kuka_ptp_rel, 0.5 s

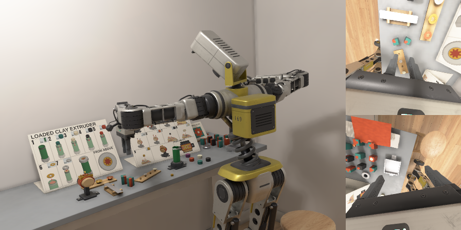R joints 128 79 -124 124 -83 89 -80, 340 -330 195, 0 0 -100, -84 -54 0, 110. L joints 72 95 -73 114 91 -89 -71, 324 450 163, 0 1 -100, 100 1 0, 29. Torso joints 465. Base. Camera -1178 1025 645, 85 -48 -20, -50 -86 -8

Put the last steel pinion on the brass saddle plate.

R: PTP_REL {A1 0.01, A2 -0.02, A3 0.01, A4 0.04, A5 0.01, A6 0.01, A7 0.06}
L: PTP_REL {A1 -5.42, A2 -8.94, A3 -2.18, A4 7.97, A5 -6.68, A6 4.79, A7 13.97}
